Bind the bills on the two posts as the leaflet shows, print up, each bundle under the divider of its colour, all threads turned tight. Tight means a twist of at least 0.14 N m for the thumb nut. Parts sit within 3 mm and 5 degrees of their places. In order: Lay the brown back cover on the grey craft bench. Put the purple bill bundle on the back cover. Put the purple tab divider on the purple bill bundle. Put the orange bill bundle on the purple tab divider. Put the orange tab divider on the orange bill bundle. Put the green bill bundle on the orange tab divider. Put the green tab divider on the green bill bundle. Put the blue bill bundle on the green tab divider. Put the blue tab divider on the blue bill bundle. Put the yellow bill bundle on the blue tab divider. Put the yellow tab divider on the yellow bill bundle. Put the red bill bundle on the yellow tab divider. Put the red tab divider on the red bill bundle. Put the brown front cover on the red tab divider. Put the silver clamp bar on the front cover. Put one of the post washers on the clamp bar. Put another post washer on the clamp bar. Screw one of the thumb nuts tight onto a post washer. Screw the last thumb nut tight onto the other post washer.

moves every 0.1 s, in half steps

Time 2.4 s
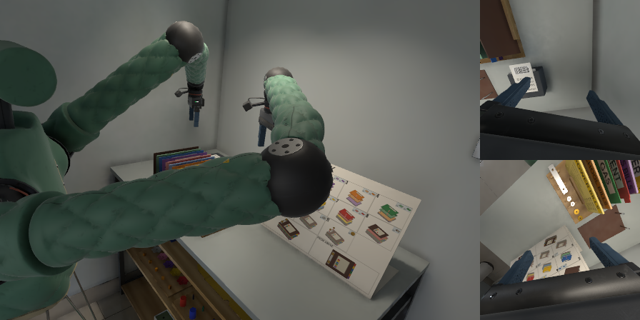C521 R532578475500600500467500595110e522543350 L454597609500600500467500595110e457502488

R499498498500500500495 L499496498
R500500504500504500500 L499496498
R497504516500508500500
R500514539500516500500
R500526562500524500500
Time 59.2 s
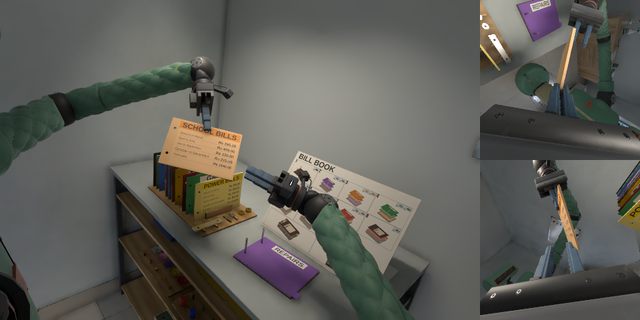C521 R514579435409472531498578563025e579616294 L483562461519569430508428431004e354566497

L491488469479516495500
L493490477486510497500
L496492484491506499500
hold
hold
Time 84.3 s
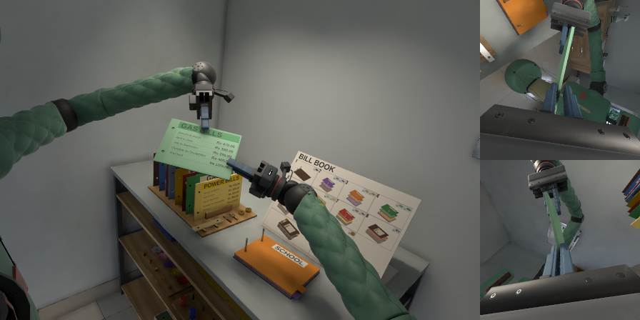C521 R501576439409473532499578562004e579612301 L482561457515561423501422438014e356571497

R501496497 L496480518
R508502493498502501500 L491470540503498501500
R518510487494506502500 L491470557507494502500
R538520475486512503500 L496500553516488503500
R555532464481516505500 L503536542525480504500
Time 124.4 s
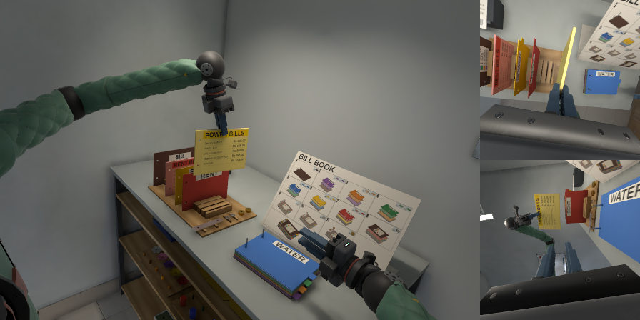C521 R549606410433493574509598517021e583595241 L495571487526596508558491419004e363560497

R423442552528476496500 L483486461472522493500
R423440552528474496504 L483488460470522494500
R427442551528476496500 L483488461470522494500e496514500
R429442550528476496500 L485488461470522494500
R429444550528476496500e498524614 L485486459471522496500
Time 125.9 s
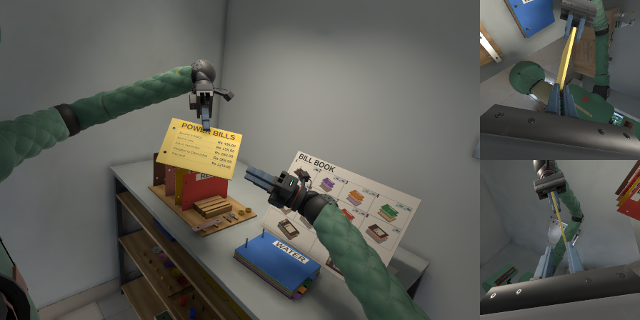C521 R514580435409473532498579562025e582607293 L483561458517564425503424435004e357575497

L494492485489508498500
L496494491
hold
hold
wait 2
L500496496
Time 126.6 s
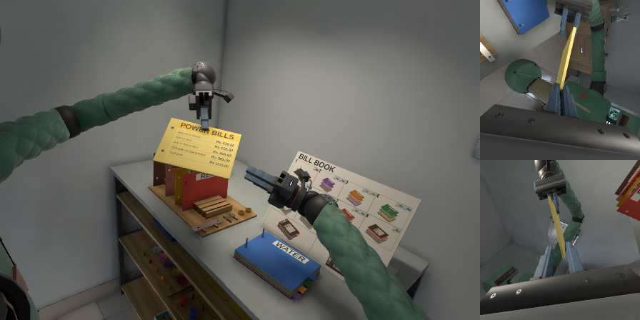C521 R514580435409473532498579562025e582607293 L482561457515561423501422438004e358576497

R502496495 L502496493
R502496493
hold
hold
R499498498
R497498499
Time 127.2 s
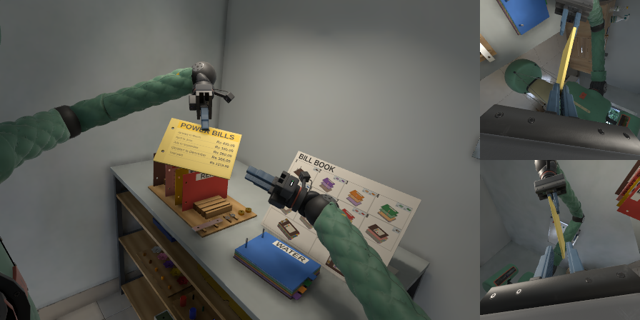C521 R514580435409473532498579562025e582607292 L482561457515562423501422438004e358576497

R487494500502500499500
R472488506
R454482513
R442480517
R450482515499500498500
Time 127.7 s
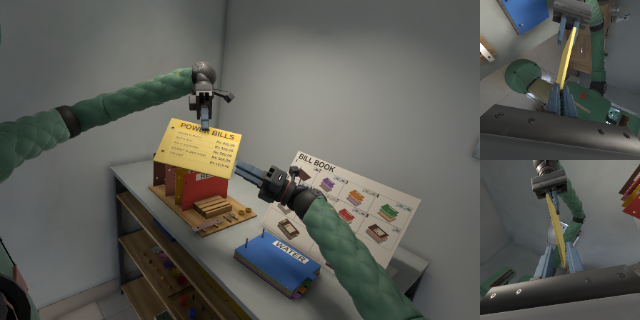C521 R505577438409473532498578562025e581608298 L482561457515562423501422438004e358576497

R465486509
R481492501
hold
hold
R501496497502500499475
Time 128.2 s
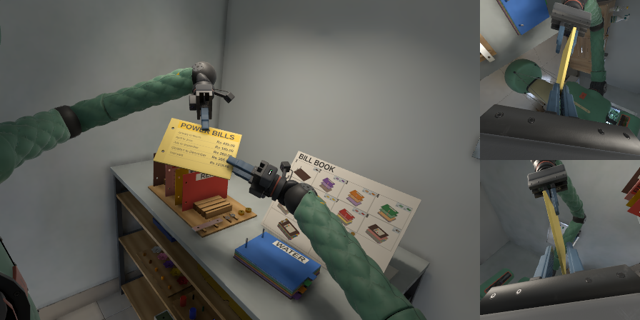C521 R500576439409474532499578562025e581607300 L483561457515562423501422438004e358576497

hold
hold
hold
hold
hold
L500496496500502500510
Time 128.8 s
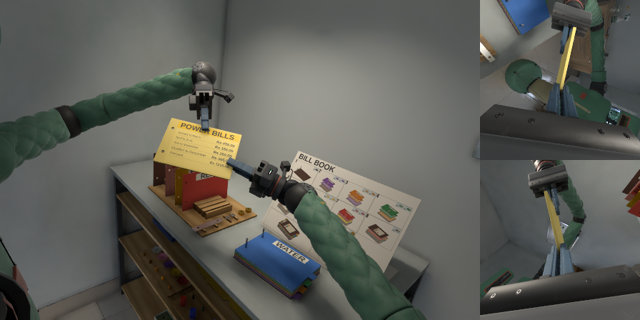C521 R500576439409474532499578563004e581607300 L482561457515562423501422438004e358576497

hold
hold
hold
L499496498
L498490507
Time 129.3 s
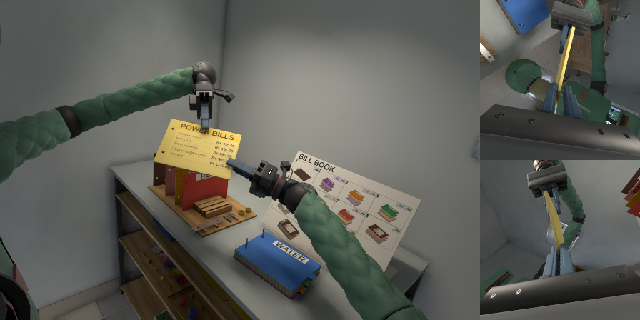C521 R500576439409474532500578562004e581607300 L482561457515562423501422438014e358576497

R502498495 L494480519
R510502492497502503500 L491470540503498501500
R518510487493506503500e503502480 L489470557507494502500
R538522475488512502500e508498454 L489498562516486503500
R553532465482516504500e511500432 L489534555525480504500
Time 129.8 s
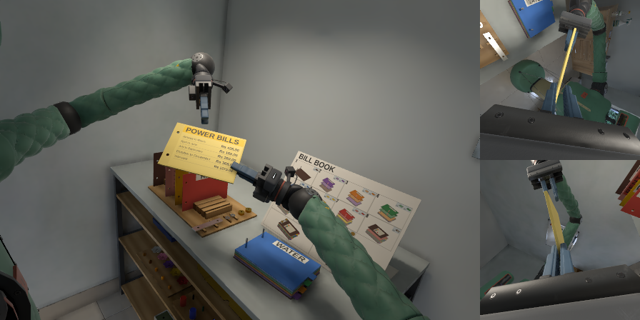C521 R505579437411475537501581558004e582606294 L481557469518566427505425434014e356573497

R569544457479520506500e510502413 L490554553529478504500
R577548454477522507500e508496407 L491556550530476506500
R581550453475522507500 L492556552530476506500
R581554453475522507500 L492558552531476503500
R581554453474522505500 L490556553531476503500
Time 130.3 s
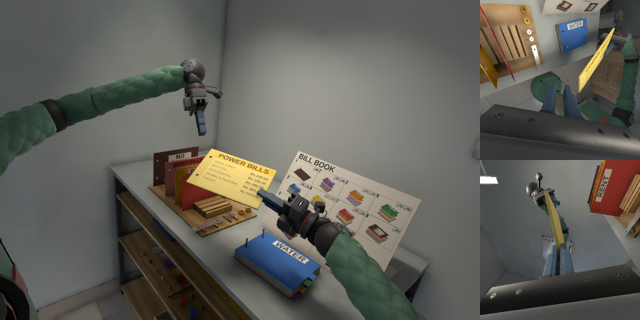C521 R525592426422481559506592538004e584604268 L478573484528583452524445420014e346572495

R581552453474522505500 L490554553530476506500
R582552452474524505500 L489556555530476506500
R580552451475524507500e495474425 L490554553529476504500
R580552451475522507500 L489554551530476506500
R578552452475522507500 L487552552532476505500
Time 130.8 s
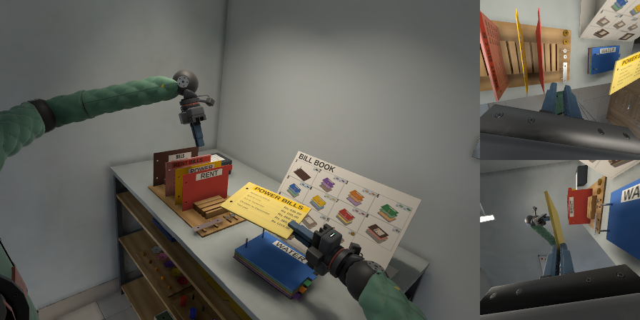C521 R547607414437494578506599513004e583597245 L475588498530594482544469416014e338573493

R573558456476520505500 L487552552532478505500
R564562461480518503500 L488552554529478504500e493504498
R543564473486512503500 L489546549527478503500
R526566484491508504500e495518498 L489542545525480504500
R510548492e496520508 L492528531518486504500
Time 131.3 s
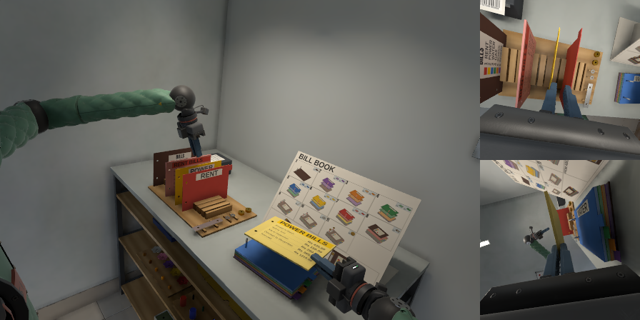C521 R561624405449506586504600496004e581595235 L472602512527595512561492421014e334573492

R502534495500502500500e498518511 L494518519511492502500
R499514498 L496506506506496500500
hold
hold
hold
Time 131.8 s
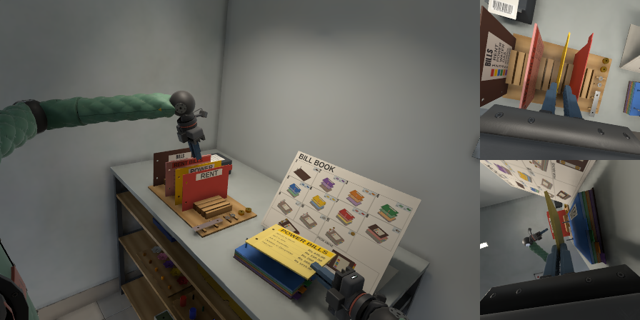C521 R562629405449506586504600495004e581596235 L472605515526595518564497424014e333573492

hold
hold
L500496500
R497496499
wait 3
R488498509 L499506498
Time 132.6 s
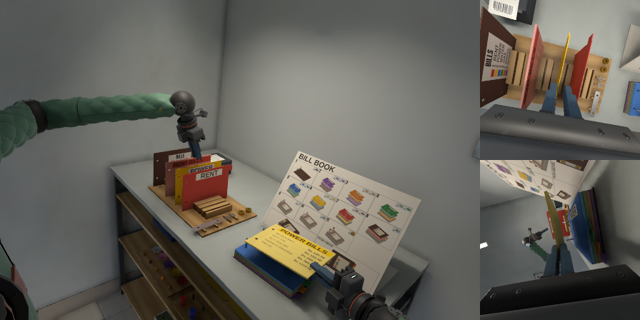C521 R561629405449506586504600495004e581596235 L472605515526595518564497424014e333573492

R475500520 L500516500
R469500526503498501500 L501520504
R472502523 L504522505
R483506513 L508530504
R493508503500500500500 L510536505
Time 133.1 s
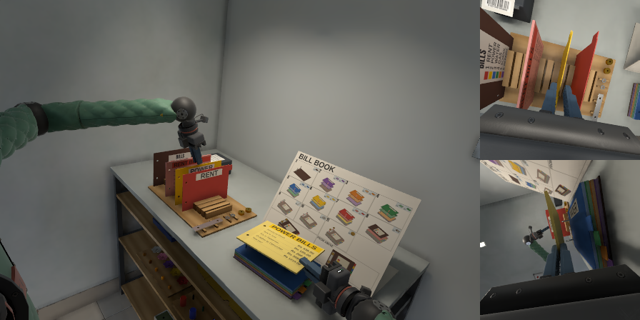C521 R555631411449505586503600496004e581600240 L473611516526595518564497424014e334575492

R499516498499500498500 L510530503
R499522498499500496500 L505520502
R499526498 L502510499
R499522498499500498500
R499512498
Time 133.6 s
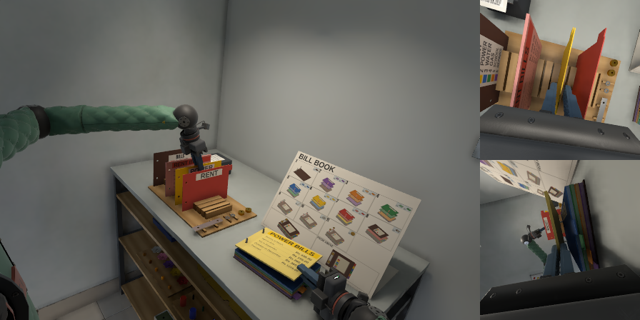C521 R555637411449508585506600494004e581601241 L474617517526595518564497424014e335577492

hold
R499498498500500500500
hold
R501496497500500500515 L499496498500500500486
hold
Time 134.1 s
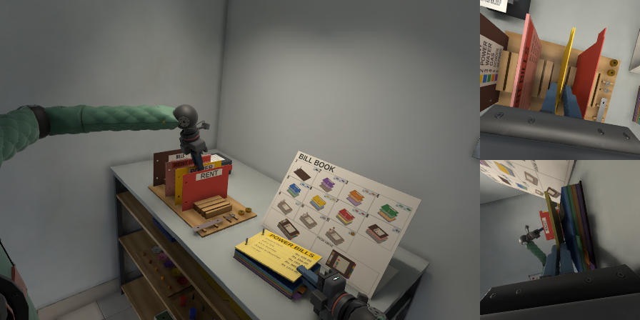C521 R555638411449509585506600494004e581601241 L474617517526595518564497424014e335577492

hold
hold
R500498496 L499494498
R506498487 L499482498
R515496477 L499464498
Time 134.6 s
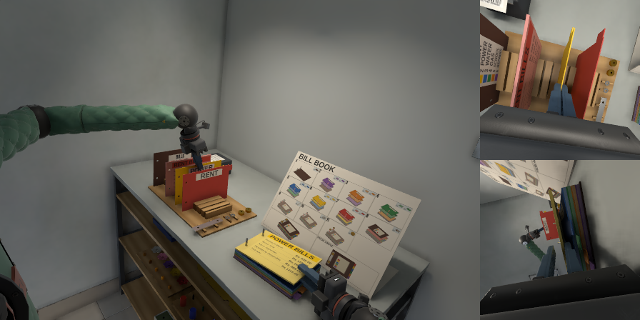C521 R556638410449508585506600494019e581601240 L474616517526595518564497424001e335577492

R528490462 L499436498
R537480450e497478469 L499412498
R533448451e498466467 L501394497
R522418462502498499500e500460472 L501384497
R499404485508492499500e505470496 L499384498
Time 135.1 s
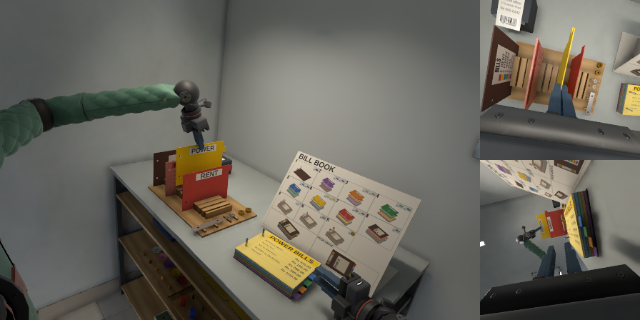C521 R564628400448508585506600494019e580593230 L474593517526595518564497424001e338571493

R473406508516486498500e510486522 L500388494498500501500
R448416532522480496500e515510550 L504402477489508500500
R435430548526478495500e515530569 L507422455482516498500
R426440553528476496500e515542584 L509452439475520496500
R425440552530476495500e513540591 L509474428470522494500
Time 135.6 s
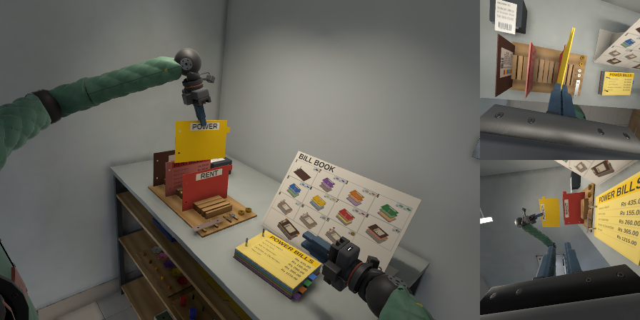C521 R551608408434494575509598515019e583595241 L476571509528596505557487419001e344565495

R425442552528476496500 L510486424468524495500
R427442551528476496506 L508486424470524494500
R425442552528476496500 L510486424468526495500
R429444550528476496500 L509488426468526495500
R431444549528476496500e500522613 L509486426468524495500
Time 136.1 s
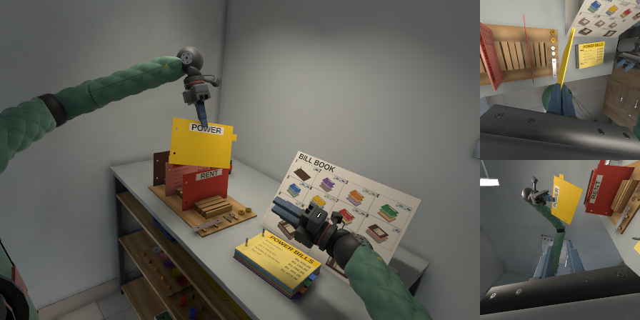C521 R531593422419480555506591542025e584604266 L479567490530591471536461415001e347568496

R430444548528476496500e496516615 L508486424468524495500e527516505
R433446544526478496500 L508484424468526495500
R440454540523480498500 L508482424468526495500
R459466526516486498500 L508484424468524495500
R475478514510492498500 L508484424468524495500
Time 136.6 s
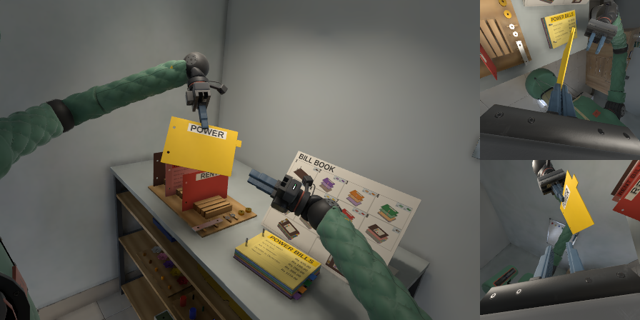C521 R515581434410473534499579561025e583607291 L481564471523577440515436424001e353572496

R491488504 L506482431473522495500
R497492499502500499500 L507484438475520496500
R499496496 L504488454480516497500
L501492470486510497500
L501494485
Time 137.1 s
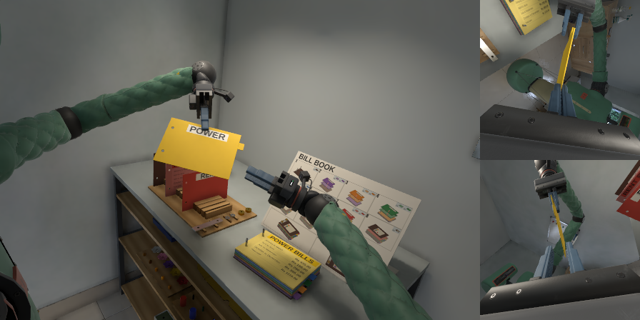C521 R514580435409473532499578562025e582607293 L482561458515562423502422437001e358578497

hold
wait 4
R500498496 L500498496
hold
hold
R501496497
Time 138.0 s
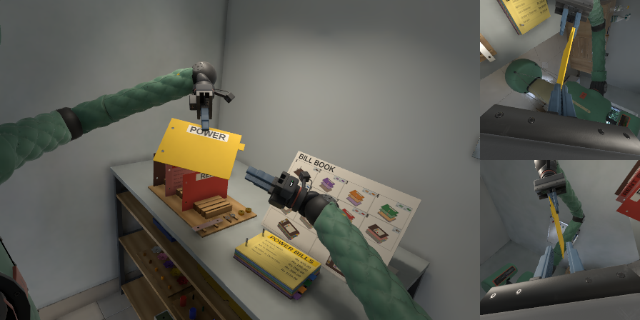C521 R514580435409473532499578562025e582607292 L483561457515562423501422438001e359578497

hold
R499496496
R487494500
R472488506
R454482513e494500536
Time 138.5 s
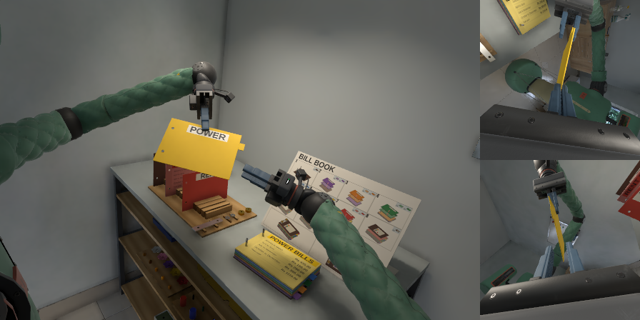C521 R510579436409473532499578562025e582607294 L483561457515562423501422438001e359578497

R442480517e493498543
R450482515
R465486509
R481492501
R495496498
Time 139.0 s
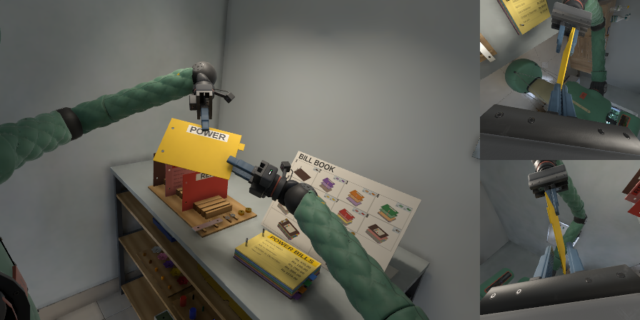C521 R501576439409473532499578562025e581606300 L483561457515562423501422438001e359578497

hold
R501496497500500500475
hold
hold
hold
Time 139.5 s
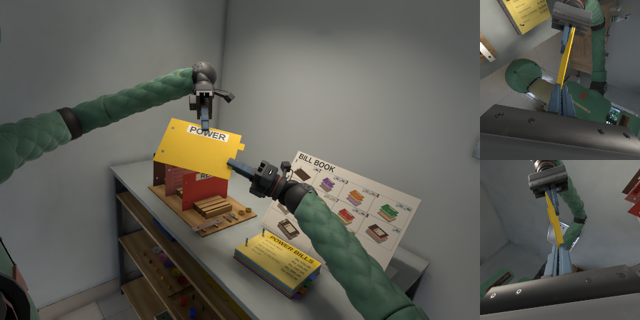C521 R501576439409473532499578562001e581606300 L482561457515562423502422438001e359578497

hold
hold
L500496496500502500513
hold
hold
hold
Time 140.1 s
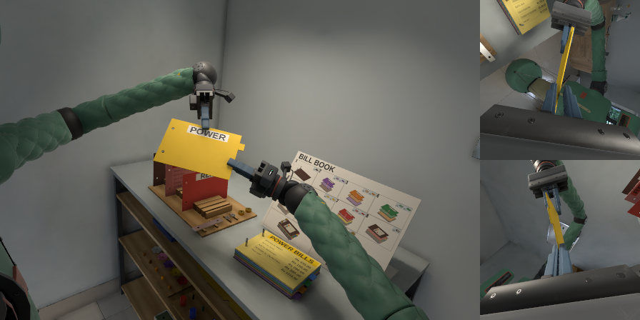C521 R501576439409473532499578562001e581606300 L483561457514562423501422438014e359578497

L499496498
L496488508
R500498496 L494480519
R508504493496502501500 L490470542503498501500
R518510487493506503500 L487470563507494502500
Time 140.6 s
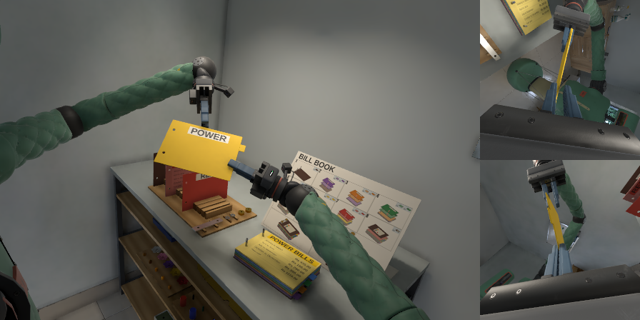C521 R502577439410473534499579561001e581606299 L481557464515563424502423437014e359576497

R538522475489510504500 L482498571516486503500
R555534464484514504500 L478536568525480504500e464490496
R567544458479520506500 L478554566530478506500e457494495
R575546455475522507500 L478556566532478505500e462492495
R579554453474522505500e509492409 L478558566532476505500e465500492
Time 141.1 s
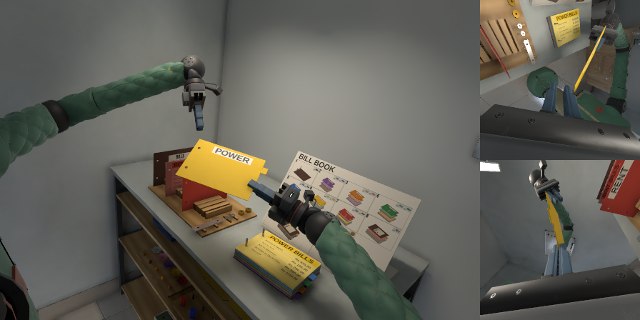C521 R518588429418477552504589545001e584606279 L475568483524579444518440422014e348573496

R581554453474522505500e505484411 L477556569532476505500e466502494
R579550453475522507500e500482415 L478554566530478506500
R579554453475522507500 L477556569532476505500
R582554452474522505500 L477556569532476505500
R578552452474522505500 L476552567531478503500
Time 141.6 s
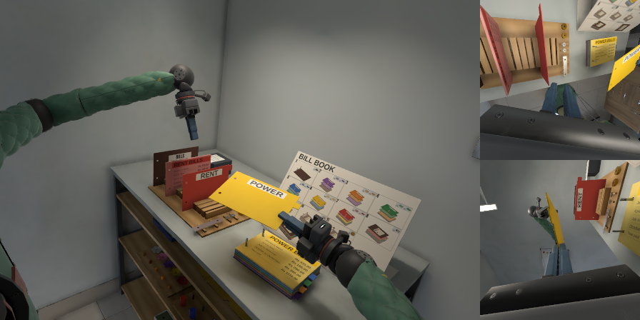C521 R540603417432488572506598521001e584600254 L469584502529592474538464415014e336572493

R580554451474522505500 L474552567532478505500
R577552454476522505500 L476550567530476506500
R572556458479520506500e494478455 L476552567530476506500
R562562462481518505500 L474552567532476505500
R543566471484512504500 L476548562529480504500
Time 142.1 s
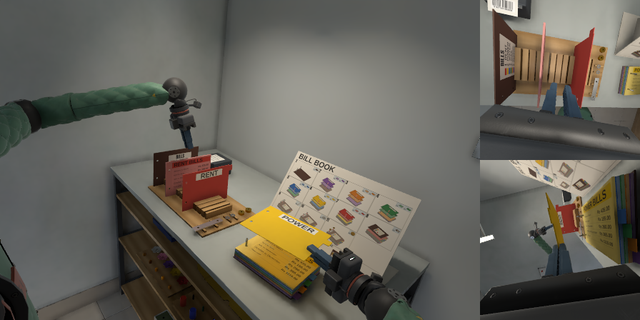C521 R559619407447502585503600500001e582594237 L463598520526596506557490419014e328574490

R527566481490508502500 L479542557525482504500
R514552491 L484528542520486503500
R505534496 L489516523513490501500
R499514498 L495506508
hold
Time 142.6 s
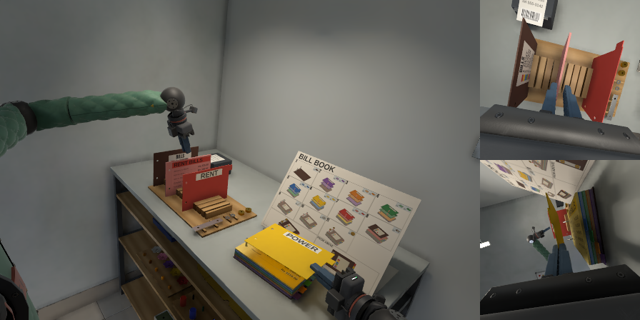C521 R561629405449504586502600497001e581597235 L460605529524595520565500424014e325575489

hold
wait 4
R497496499
hold
hold
hold
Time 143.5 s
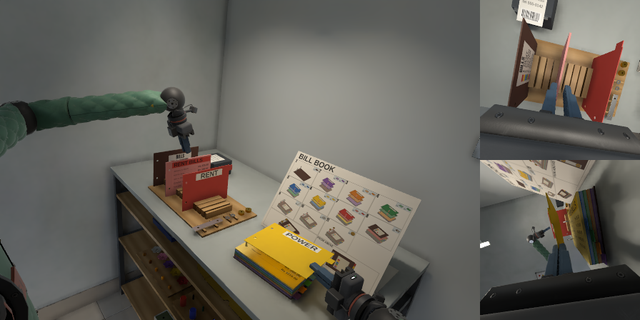C521 R561629405449504586502600497001e581597235 L460605529524595520564500424014e325575489

R490500508 L500506500
R479502518 L501516502503500501500
R474502522 L503520503
R478502521500500500500 L506520504
R485506512 L508528504
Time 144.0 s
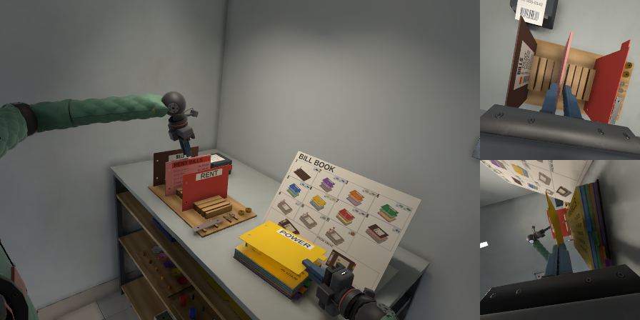C521 R557630410449504586502600497001e581599239 L460609530523595521564501424014e326576489

R494510502499500498500 L508534505
R499516496 L508530505
R499520498497500499500 L505520502e515502505
R499524498497500499500 L502510499e512502504
R499520498
